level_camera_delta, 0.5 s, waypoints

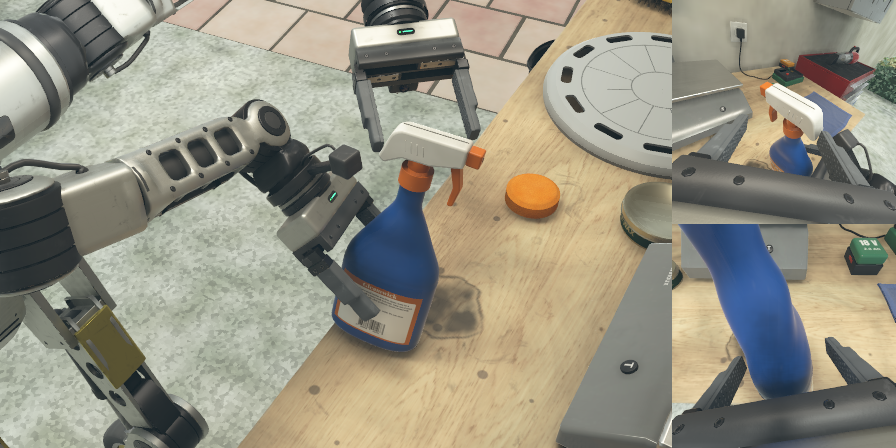R 44 697 604, 66 65 -39, -37 -17 -91, 100. L 84 538 661, 17 34 -93, -98 0 -18, 88. Camera 778, -1 71 70, 100 1 0

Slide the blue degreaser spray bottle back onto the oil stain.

R500500500500500500448 L500500500500500500499
